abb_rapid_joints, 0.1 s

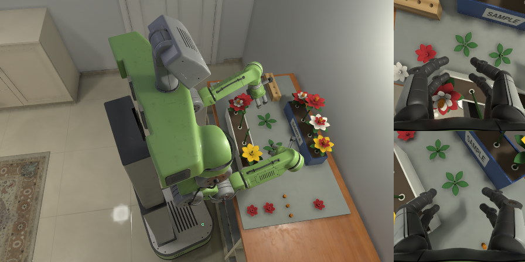R joints 4 -28 68 65 58 -97 71, 546 -110 160, 40 45 -80, 72 -69 -2, 86, tips 18 -51 147, 18 51 147, -18 51 147, -18 -51 147. L joints -2 -23 85 49 36 -112 126, 567 184 215, 34 -1 -94, -4 -100 0, 40, tips 18 28 147, 18 -28 147, -18 -28 147, -18 28 147. Torso joints 828. Base. Camera -101 -500 1314, 22 48 -85, 92 -39 2
T_ROB_R: MoveAbsJ [3.9,-27.5,67.6,64.7,58.2,-97.3,71.3], vmax, fine, tool0;
T_ROB_R: g_MoveTo 85.6;
T_ROB_R: Set_thumb [18.4,-50.6,146.7];
T_ROB_R: Set_index [18.4,50.9,146.8];
T_ROB_R: Set_middle [-18.4,51.0,146.8];
T_ROB_R: Set_ring [-18.4,-51.1,146.8];
T_ROB_L: MoveAbsJ [-1.7,-22.6,84.9,49.5,36.3,-111.6,125.8], vmax, fine, tool0;
T_ROB_L: g_MoveTo 39.5;
T_ROB_L: Set_thumb [18.3,27.7,146.7];
T_ROB_L: Set_index [18.4,-27.8,147.1];
T_ROB_L: Set_middle [-18.4,-28.1,146.8];
T_ROB_L: Set_ring [-18.4,28.1,146.5];
Set_torso [828.1];
Set_base [0.0,0.0,0.0];

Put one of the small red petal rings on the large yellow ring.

T_ROB_R: MoveAbsJ [12.3,-27.5,66.0,62.8,67.3,-104.7,58.1], vmax, fine, tool0;
T_ROB_R: g_MoveTo 86.0;
T_ROB_R: Set_thumb [18.4,-50.8,146.7];
T_ROB_R: Set_index [18.4,50.7,146.6];
T_ROB_R: Set_middle [-18.4,51.8,146.7];
T_ROB_R: Set_ring [-18.4,-51.9,146.7];
T_ROB_L: MoveAbsJ [-1.7,-22.7,84.9,49.5,36.4,-111.7,125.8], vmax, fine, tool0;
T_ROB_L: g_MoveTo 39.3;
T_ROB_L: Set_thumb [18.3,27.8,146.7];
T_ROB_L: Set_index [18.4,-27.9,147.1];
T_ROB_L: Set_middle [-18.4,-27.6,146.8];
T_ROB_L: Set_ring [-18.4,28.2,146.4];
Set_base [0.1,0.1,0.0];
